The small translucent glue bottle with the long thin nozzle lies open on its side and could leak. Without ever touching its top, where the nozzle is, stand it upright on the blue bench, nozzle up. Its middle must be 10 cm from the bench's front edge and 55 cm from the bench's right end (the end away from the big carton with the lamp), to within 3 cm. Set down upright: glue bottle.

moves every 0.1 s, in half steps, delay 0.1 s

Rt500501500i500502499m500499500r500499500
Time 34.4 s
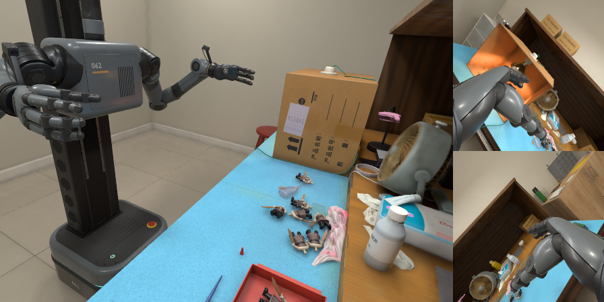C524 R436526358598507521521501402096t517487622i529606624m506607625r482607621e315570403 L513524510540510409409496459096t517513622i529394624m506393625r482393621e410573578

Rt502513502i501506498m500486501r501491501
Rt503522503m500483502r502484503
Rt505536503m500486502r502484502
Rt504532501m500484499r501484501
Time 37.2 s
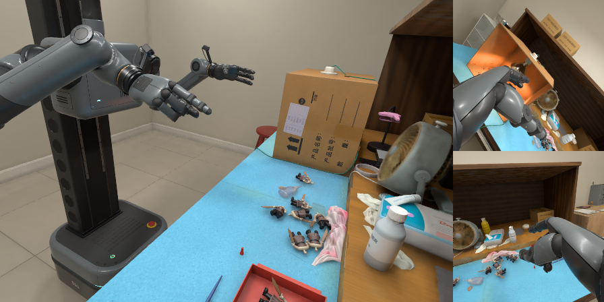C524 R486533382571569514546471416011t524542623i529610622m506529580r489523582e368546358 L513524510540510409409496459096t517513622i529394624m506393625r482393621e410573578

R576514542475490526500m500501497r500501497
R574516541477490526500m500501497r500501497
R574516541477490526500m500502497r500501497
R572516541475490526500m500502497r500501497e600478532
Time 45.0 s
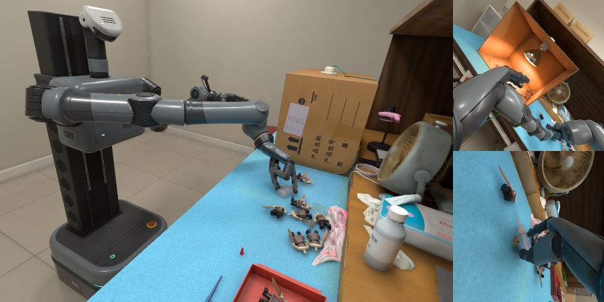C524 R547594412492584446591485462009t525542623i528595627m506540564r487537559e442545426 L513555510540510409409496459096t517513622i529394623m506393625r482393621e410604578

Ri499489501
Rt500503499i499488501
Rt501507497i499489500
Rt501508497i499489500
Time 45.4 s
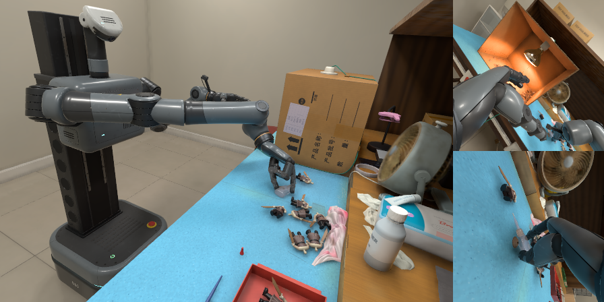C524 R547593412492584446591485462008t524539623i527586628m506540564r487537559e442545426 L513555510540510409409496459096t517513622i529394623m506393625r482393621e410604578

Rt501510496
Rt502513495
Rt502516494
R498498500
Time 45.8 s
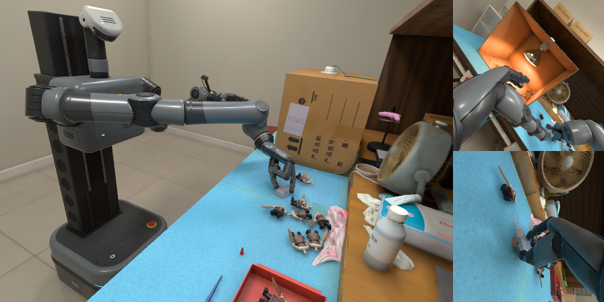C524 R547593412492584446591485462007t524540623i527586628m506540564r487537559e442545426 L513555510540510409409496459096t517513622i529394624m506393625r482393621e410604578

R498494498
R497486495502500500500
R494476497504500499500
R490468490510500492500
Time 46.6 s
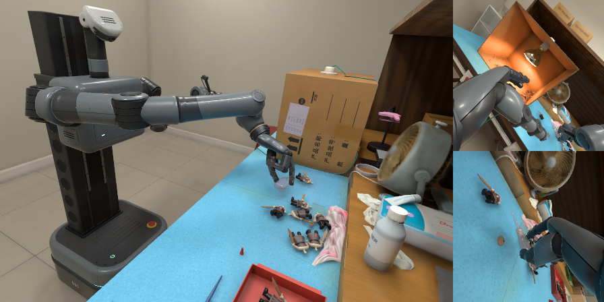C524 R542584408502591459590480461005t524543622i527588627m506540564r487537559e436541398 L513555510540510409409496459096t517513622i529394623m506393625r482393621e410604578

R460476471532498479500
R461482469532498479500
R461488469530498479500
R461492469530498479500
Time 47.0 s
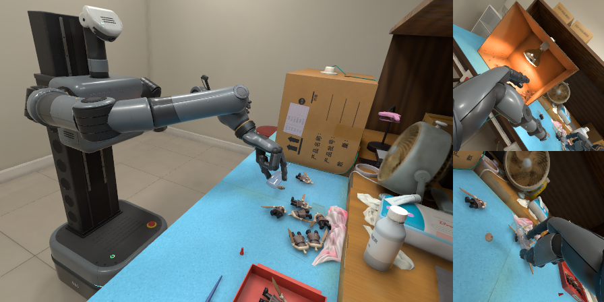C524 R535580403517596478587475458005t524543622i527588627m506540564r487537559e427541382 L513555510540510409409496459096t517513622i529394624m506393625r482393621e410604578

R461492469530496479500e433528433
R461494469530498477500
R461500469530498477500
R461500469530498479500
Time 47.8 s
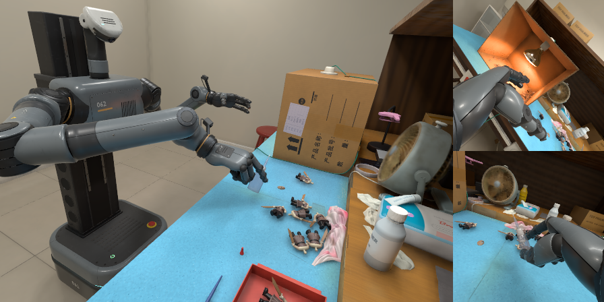C524 R518578390551583523578466448005t524543622i527588627m506540564r487537559e390553356 L513555510540510409409496459096t517513622i529394624m506393625r482393621e411604578

R462512471530498479500
R464516471530498479500
R464520473530498477500
R466522476530498477500
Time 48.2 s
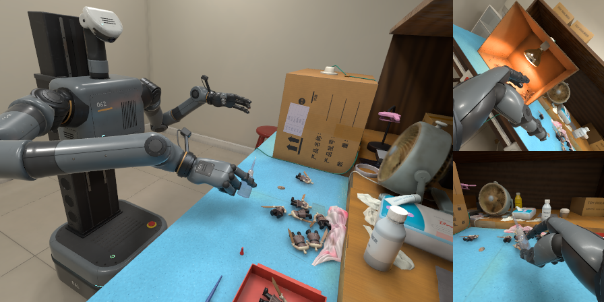C524 R511580386562568539574466442005t524543622i527588627m506540564r487537559e379557354 L513555510540510409409496459096t517513622i529394623m506393625r482393621e411604578

R470526476530496479500
R475530479526498480500
R482532485519498483500
R487530492512498490500
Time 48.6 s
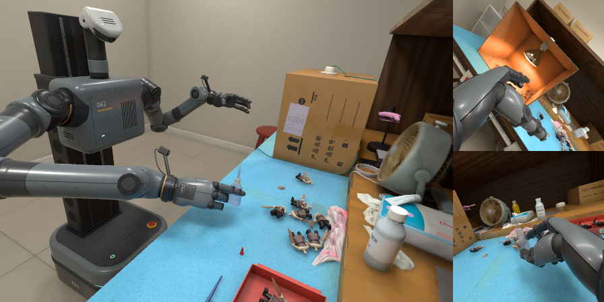C524 R504585381571547553570467436005t524543622i527588627m506540564r487537559e368563354 L513555510540510409409496459096t517513622i529394624m506393625r482393621e411604578

R492526497
R498516500
hold
hold
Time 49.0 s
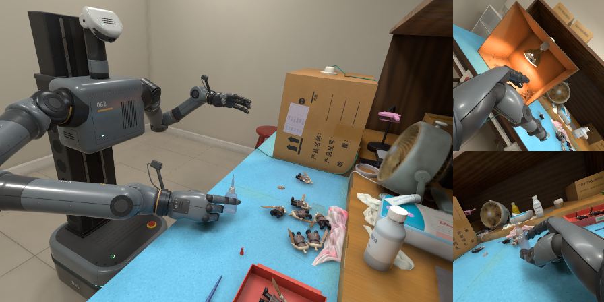C524 R503590380572541556569467435005t524543622i527588627m506540564r487537559e366567355 L513555510540510409409496459096t517513622i529394624m506393625r482393621e411604578

hold
R500502500
R500506500
R500510500
R500510500
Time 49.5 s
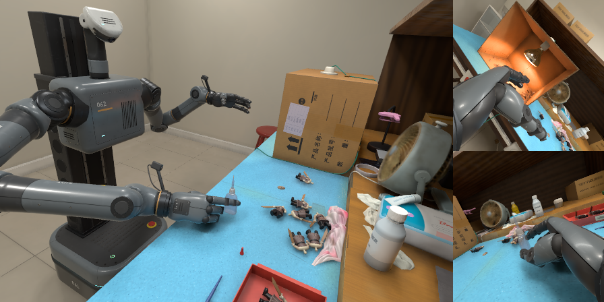C524 R503591380572541556569467435005t524543622i527588627m506540564r487537559e366567355 L513555510540510409409496459096t517513622i529394624m506393625r482393621e411604578

R500508500
R500508500
R500508500
R500500500
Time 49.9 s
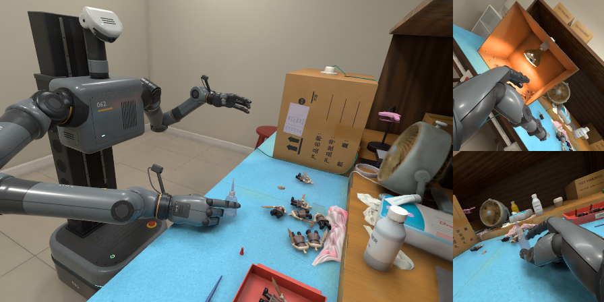C524 R503593380572541556569467435005t524543622i527588627m506540564r487537559e367569355 L513555510540510409409496459096t517513622i529394624m506393625r482393621e411604578

R500498500
hold
hold
hold
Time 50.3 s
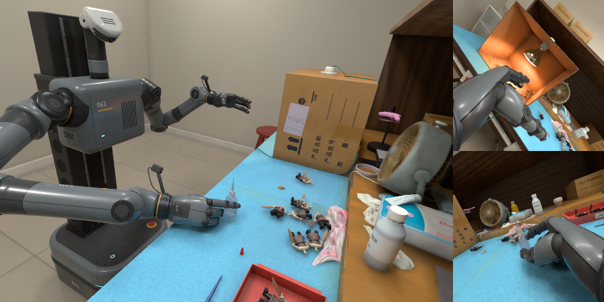C524 R503593380572541556569467435004t524544622i527588627m506540564r487537559e367569355 L513555510540510409409496459096t517513622i529394624m506393625r482393621e411604578

hold
Rt499493502i500503500
Rt498488501i501506499
Ri501511498
Rt498489500i501511497
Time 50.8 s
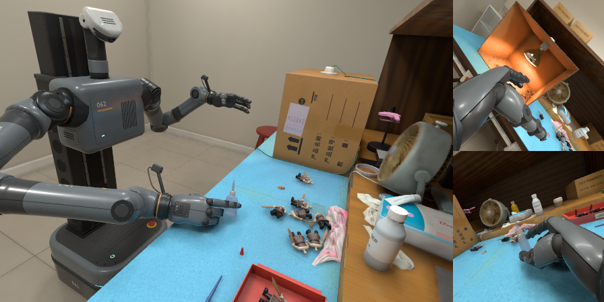C524 R503593380572541556569467435017t523534623i528595627m506540564r487537559e367568355 L513555510540510409409496459096t517513622i529394623m506393625r482393621e411604578

Rt499491501i501511497
Rt500495501i501508497
Rt500499501i501507498
Ri501506497
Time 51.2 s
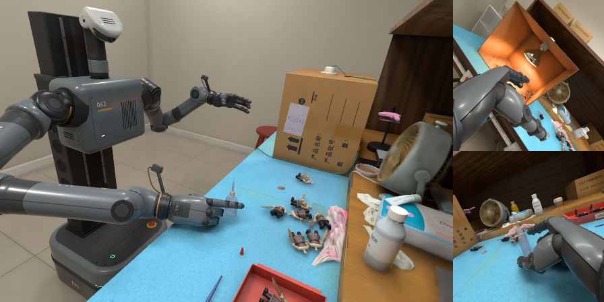C524 R503593380572541556569467435030t522526624i529604624m506540564r487537559e367568355 L513555510540510409409496459096t517513622i529394624m506393625r482393621e411604578

Ri501506497
Ri501508497
Ri500503499
Ri500501500
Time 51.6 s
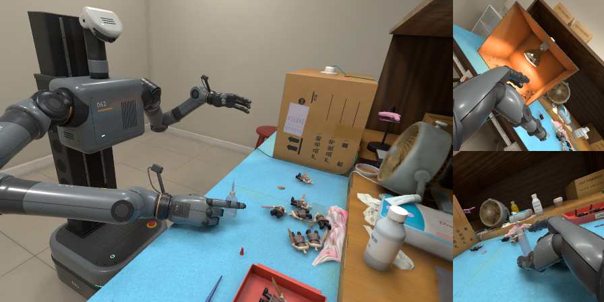C524 R503593380572541556569467435033t522527624i530613620m506540564r487537559e367568355 L513555510540510409409496459096t517513622i529394624m506393625r482393621e411604578

Ri500501500
R495498493
R489496484
R479492472
R470486460
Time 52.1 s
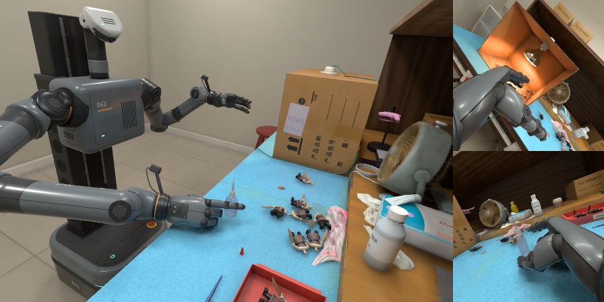C524 R501592378572542556569467435033t522527624i530613620m506540564r487537559e365564354 L513555510540510409409496459096t517513622i529394624m506393625r482393621e411604578

R460474448
R451464445
R445452452
R445446464
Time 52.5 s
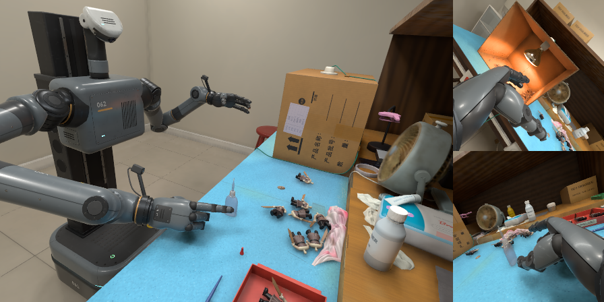C524 R493587368572541556569467435033t522527624i530613620m506540564r487537559e360550354 L513555510540510409409496459096t517513622i529394624m506393625r482393621e411604578

R455448480
R465458492
R480478497
hold
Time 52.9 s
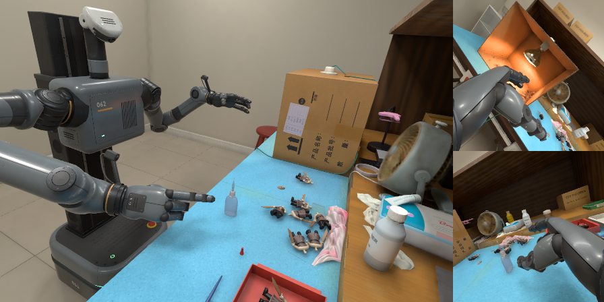C524 R483576363572541556569467435033t522527624i530613620m506540564r487537559e350536357 L513555510540510409409496459096t517513622i529394624m506393625r482393621e411604578

R502500500
hold
R500500502500502500500
hold
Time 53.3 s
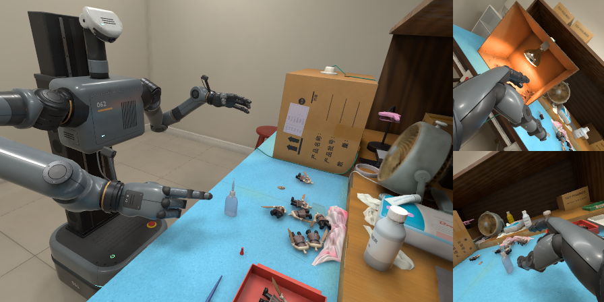C524 R482575363572541556569467436033t522527624i530613620m506540564r487537559e350535357 L513555510540510409409496459096t517513622i529394624m506393625r482393621e411604578

hold
hold
hold
hold
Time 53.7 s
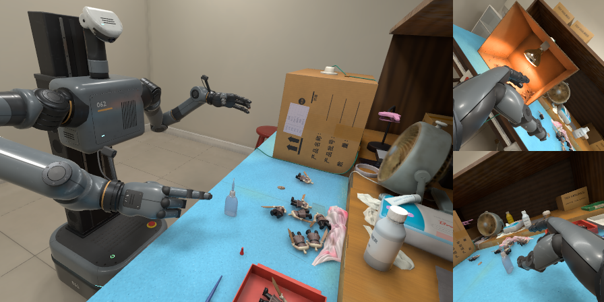C524 R482576363572541555569467435033t522527624i530613620m506540564r487537559e350536357 L513555510540510409409496459096t517513622i529394623m506393625r482393621e411604578

hold
hold
hold
hold
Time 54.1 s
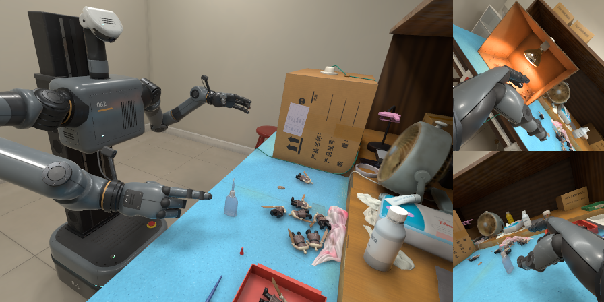C524 R482576363572541555569467435033t522527624i530613620m506540564r487537559e350536357 L513555510540510409409496459096t517513622i529394624m506393625r482393621e411604578

hold
hold
hold
hold
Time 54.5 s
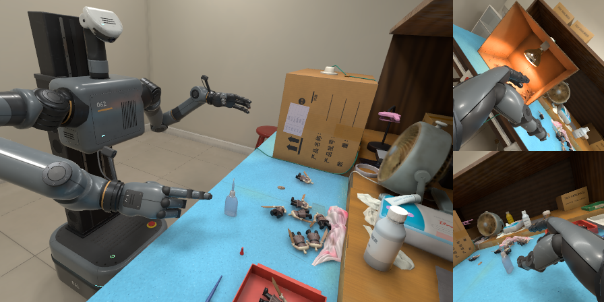C524 R482576363572541555569467435033t522527624i530613620m506540564r487537559e350536357 L513555510540510409409496459096t517513622i529394623m506393625r482393621e411604578

done
